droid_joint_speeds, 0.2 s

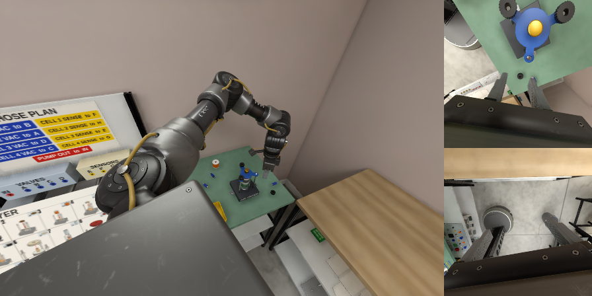R joints -21 130 23 112 -71 32 133, 422 -472 1320, 0 0 -100, 0 -100 0, 110. L joints 100 39 -125 91 -61 7 -89, 547 351 1055, 0 0 -100, 78 63 0, 43. Torso joints 931. Head 56 41. Camera 98 70 1635, 42 63 -65, 83 -56 0

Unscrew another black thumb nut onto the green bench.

[0.00, 0.00, 0.00, -0.01, 0.00, 0.01, -0.01, 0.00, 0.27, 0.56, 0.03, 0.80, -0.22, -0.26, -1.88, 0.61, -0.003, 0.00, 0.00]
